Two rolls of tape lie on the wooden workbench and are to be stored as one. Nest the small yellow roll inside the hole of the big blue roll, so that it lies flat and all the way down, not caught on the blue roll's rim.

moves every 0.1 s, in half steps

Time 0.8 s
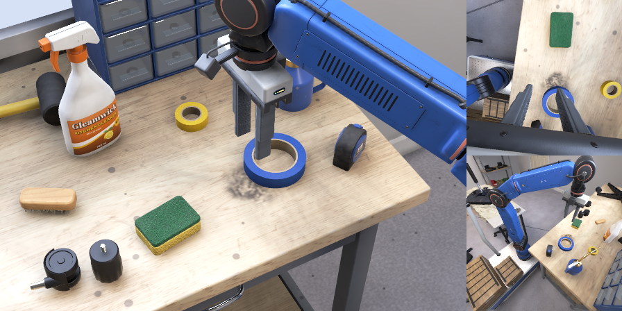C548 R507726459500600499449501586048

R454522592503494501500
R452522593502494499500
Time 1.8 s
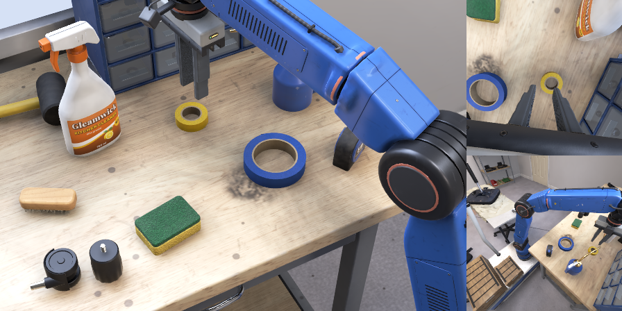C548 R481742508500600500440500580034

R470564559
R482562540
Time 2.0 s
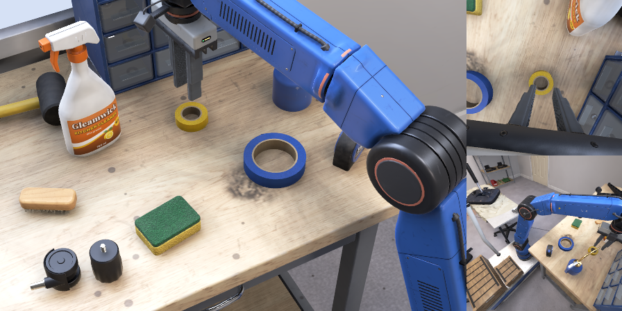C548 R478750514500600500439500580034

R493552522
R499530504
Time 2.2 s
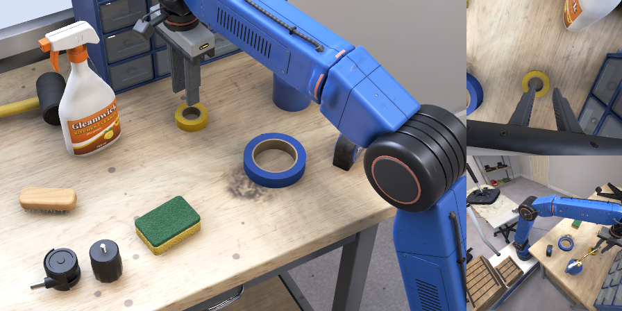C548 R478755516500600500439500580034

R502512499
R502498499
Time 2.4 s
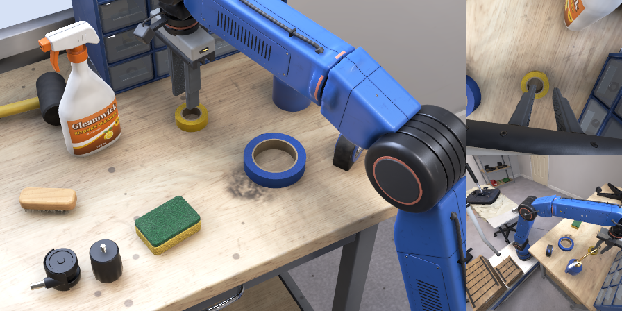C548 R477756516500600500439500580034

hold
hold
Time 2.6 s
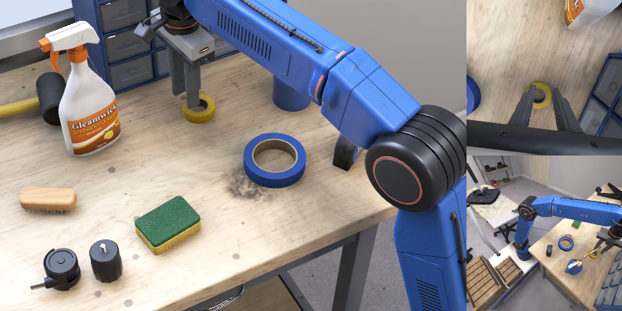C548 R477756516500600500439500580034

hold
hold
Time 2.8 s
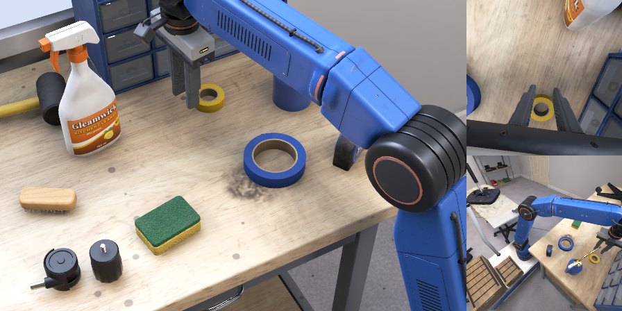C548 R477756516500600500439500580034

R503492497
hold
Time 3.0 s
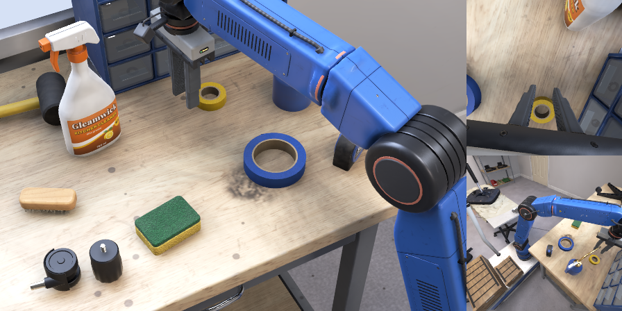C548 R477756515500600500439500580034

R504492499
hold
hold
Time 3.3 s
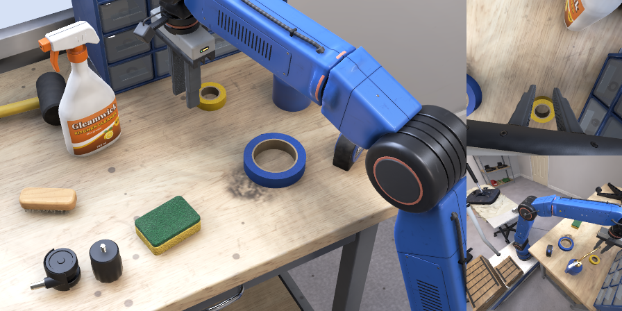C548 R478755516500600500439500580034

R530496509509500489500
R559496518516498478500
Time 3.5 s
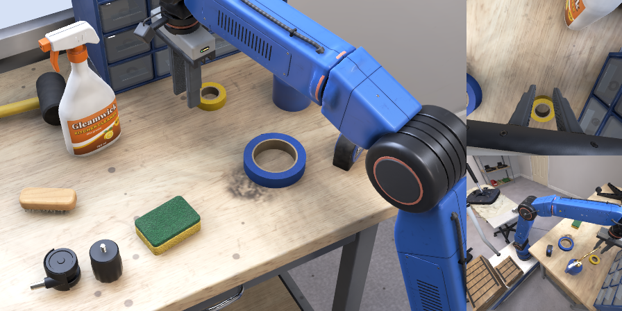C548 R479756516502600502439500580034

R569494521520498472500
R558496520521500474500
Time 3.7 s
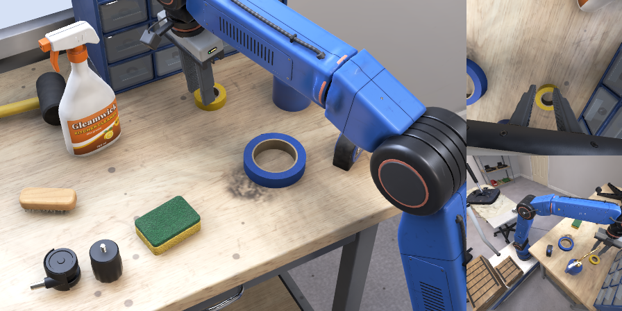C548 R486755518512599508439501579034

R534496514513500483500
hold
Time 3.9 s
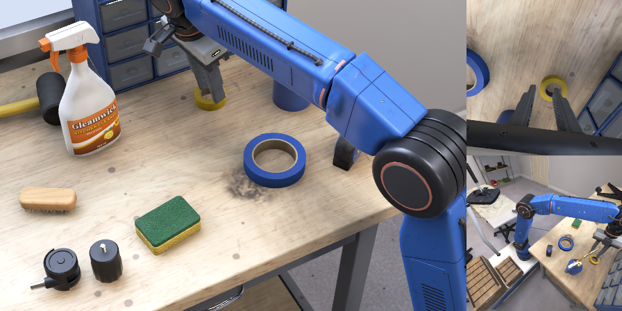C548 R490755520519597514439500579034

R504496501
R503496497502500499500
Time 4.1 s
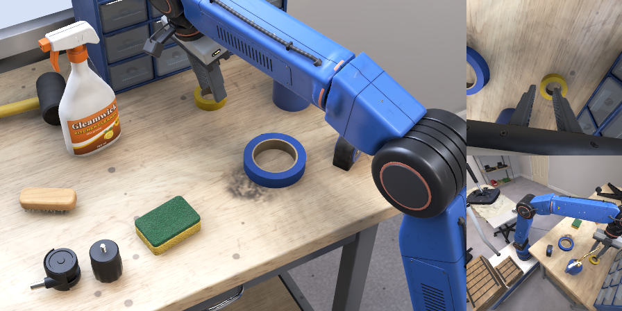C548 R491755520519597514439501579034

hold
hold
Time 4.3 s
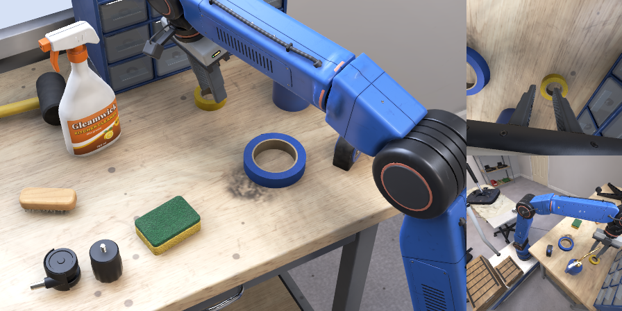C548 R491755520520597515439500579034

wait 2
R503496501
hold
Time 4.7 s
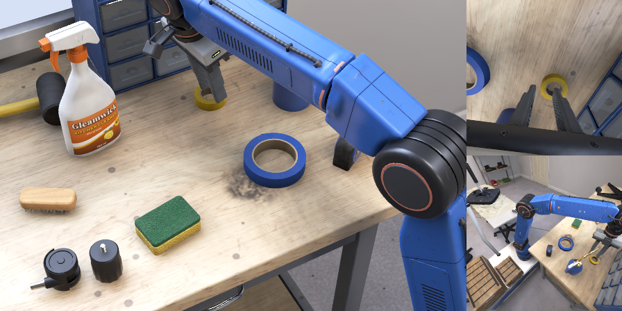C548 R491755520520597515439500579034

hold
hold
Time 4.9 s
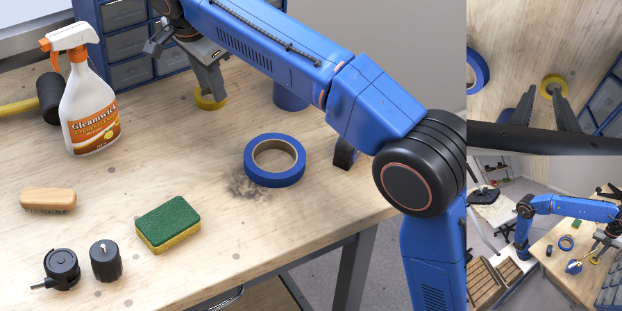C548 R491755520520597515439500579034

R507512502
R510528505
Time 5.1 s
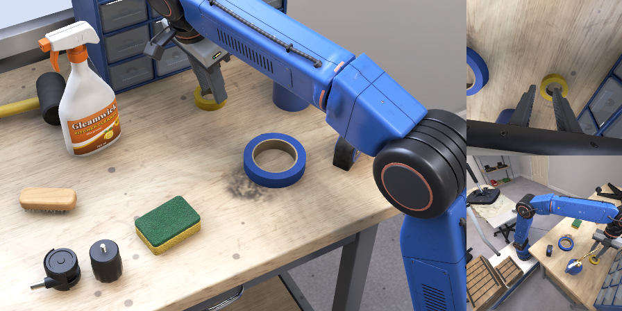C548 R491758520520597515439500579034

R510534505
R508528504
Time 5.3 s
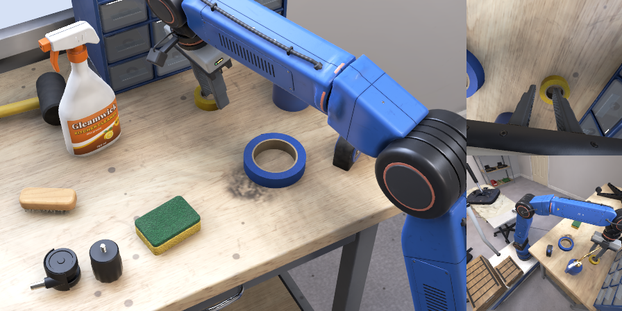C548 R492761521520597515439501579034

R507516502
hold
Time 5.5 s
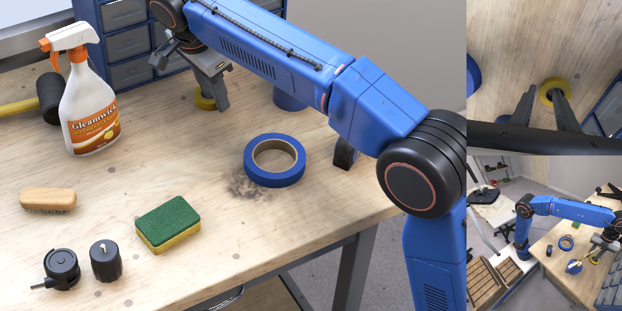C548 R492763521520597515439500579034

hold
R502496499500500500466
hold
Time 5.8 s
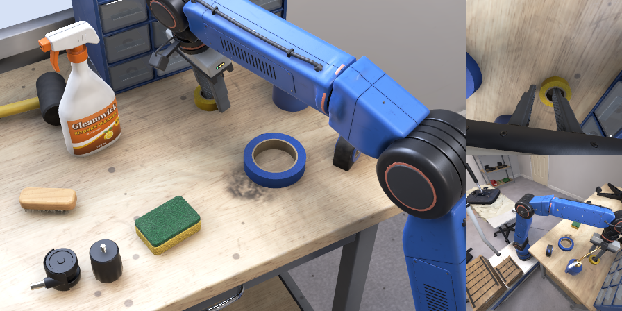C548 R492763521520597515439501579034

hold
hold
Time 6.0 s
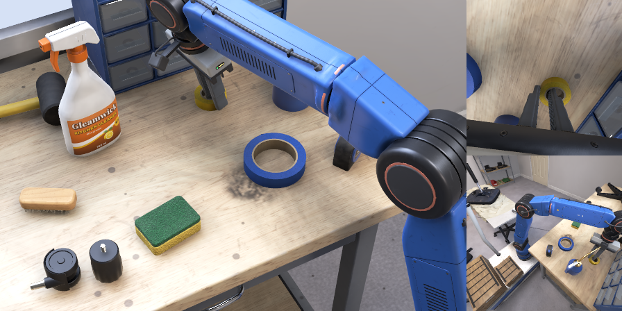C548 R492763521520597515439501579017

hold
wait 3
R504472499
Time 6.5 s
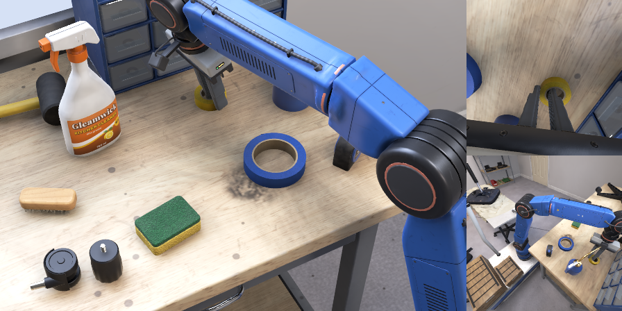C548 R492763521520597515439501579017

R508448493
R521434474501500502500
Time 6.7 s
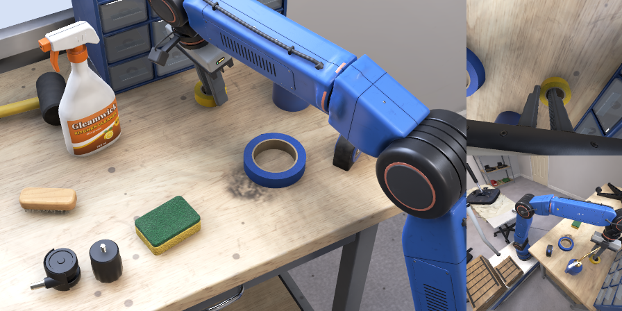C548 R493759521520597515439501579017

R536438452
R551456434
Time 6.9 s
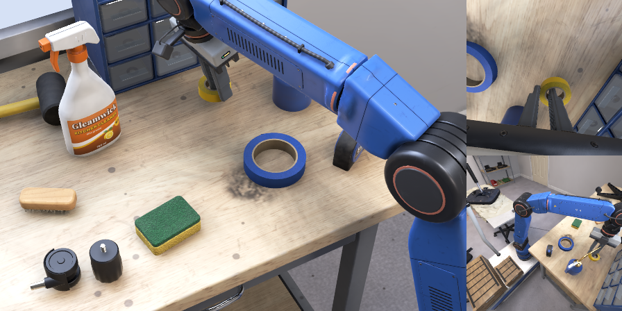C548 R496753516519597515439500579017

R558478423
R562492417
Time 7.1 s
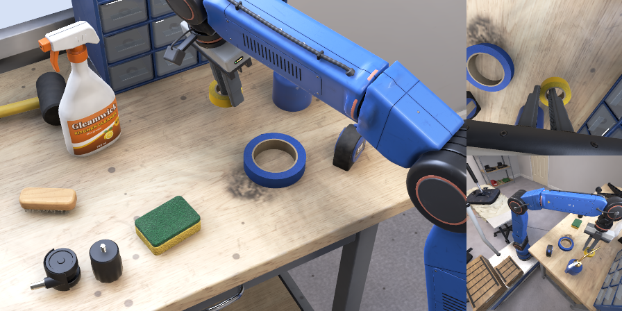C548 R501751509519597515439500579017

R562496415
R562496417
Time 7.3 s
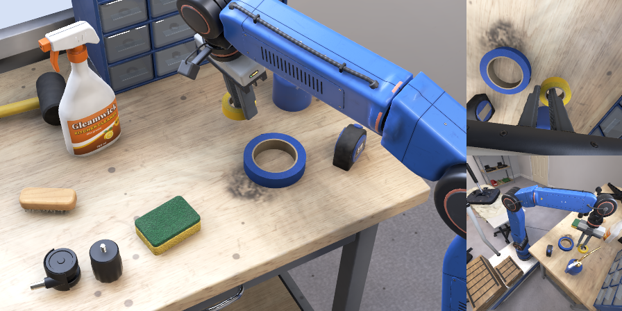C548 R507751500519597515439499579017

R560496418
R558500423
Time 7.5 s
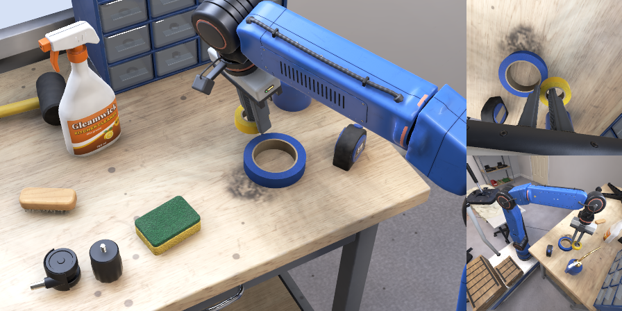C548 R513751491519597515439499579017

R552506431
R537514449
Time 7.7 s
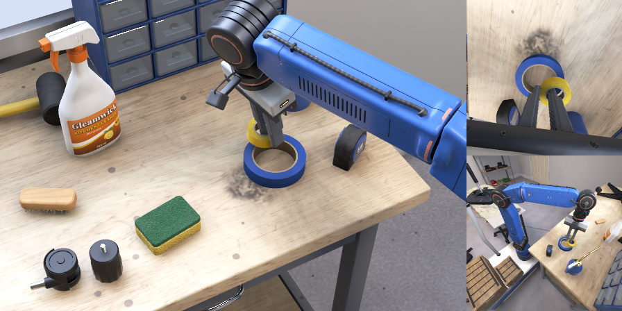C548 R518752484519597515439499579017

R525518468
R512514485
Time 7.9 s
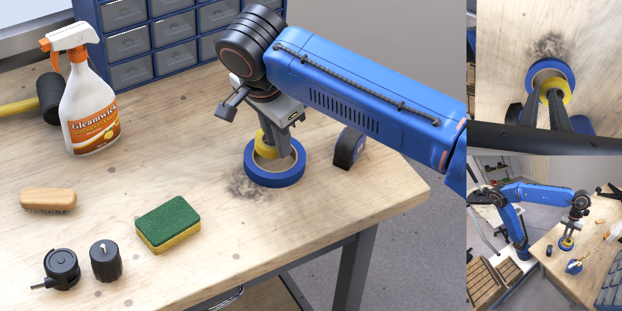C548 R521754481519597515439500579017

hold
hold
